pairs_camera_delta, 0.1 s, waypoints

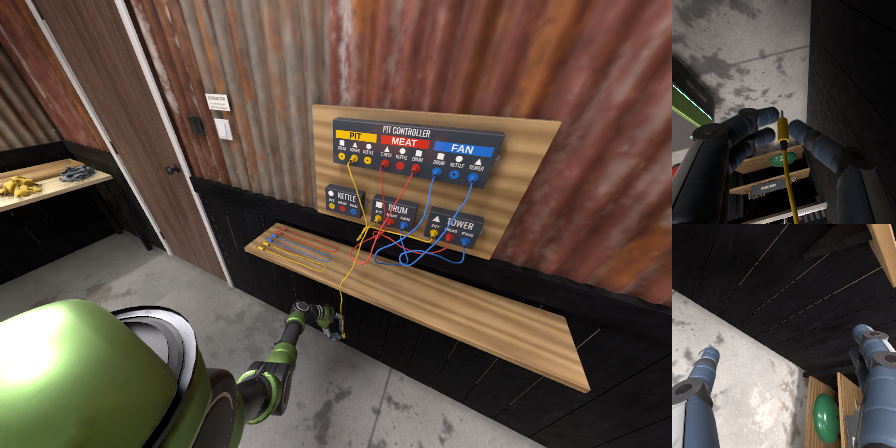R 379 579 531, 61 2 79, 66 -56 -49, 126, tips 0 -75 146, 12 74 147, -12 74 147. L 16 478 991, 52 77 37, 61 -64 46, 10, tips 0 13 143, 12 -13 145, -12 -15 145. Base. Head 27 34. Camera 1515, 0 -82 -57

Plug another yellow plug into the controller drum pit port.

R: position x=-1 y=+0 z=-1 rotation rx=+0.0 ry=-0.3 rz=+0.0 thumb thumb_x=+0 thumb_y=+0 thumb_z=+0 index index_x=+0 index_y=+0 index_z=+0 middle middle_x=+0 middle_y=+0 middle_z=+0 | L: position x=+9 y=+3 z=-7 rotation rx=-0.1 ry=+0.3 rz=-0.4 grip=-4 thumb thumb_x=+0 thumb_y=-1 thumb_z=-1 index index_x=+0 index_y=-1 index_z=+0 middle middle_x=+0 middle_y=+2 middle_z=+0 | base forward=+1 left=+0 turn_left=+0.0 | head pan=+0.0 tilt=+0.2
